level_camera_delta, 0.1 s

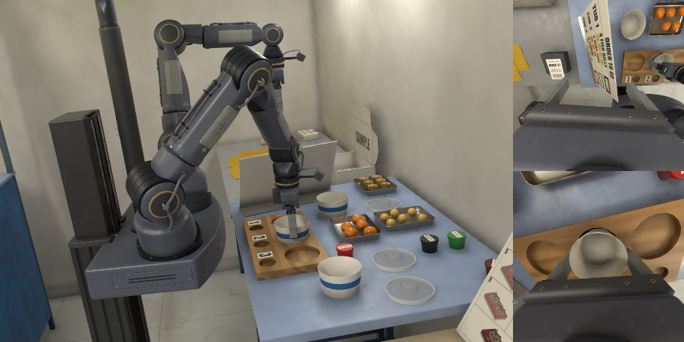R 37 568 1303, 0 100 0, 0 0 -100, 94. L 42 276 1618, 0 100 0, 0 0 -100, 110. Base. Camera 1472, -3 29 96, 99 11 0

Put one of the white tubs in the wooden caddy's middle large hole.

R500503500500500500516 L500500500 B500500500
